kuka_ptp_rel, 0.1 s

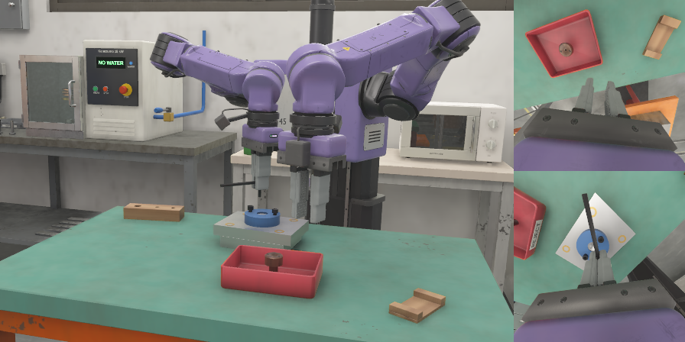R joints 108 5 77 96 -45 -94 -42, 393 84 129, 0 -1 -100, -38 -92 1, 5. L joints 129 37 33 77 -26 -85 41, 586 333 150, -1 -1 -100, 2 100 -1, 24. Torso joints 722. Base. Camera 1257 769 360, -77 -62 -18, -63 78 2

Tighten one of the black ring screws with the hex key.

R: PTP_REL {A1 -0.56, A2 -1.08, A3 -0.26, A4 -1.07, A5 -0.39, A6 0.34, A7 -1.05}
R: GRIP(0.4)
L: PTP_REL {A1 -0.26, A2 -0.18, A3 0.04, A4 -0.72, A5 0.30, A6 -0.27, A7 -0.32}
